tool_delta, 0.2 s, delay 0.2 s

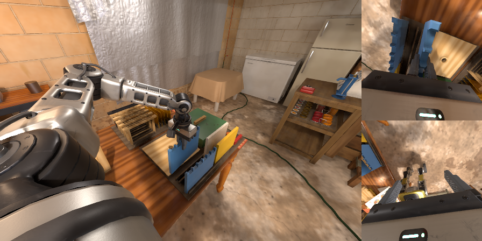R 361 96 -11, 0 100 0, 70 0 -72, 110. L 5 429 411, 0 100 0, -76 0 65, 14. Base. Head 46 35. Camera 646, 0 58 81, 100 0 0

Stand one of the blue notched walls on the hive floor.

R500500500500500500500 L547582476500500465486 B500500500
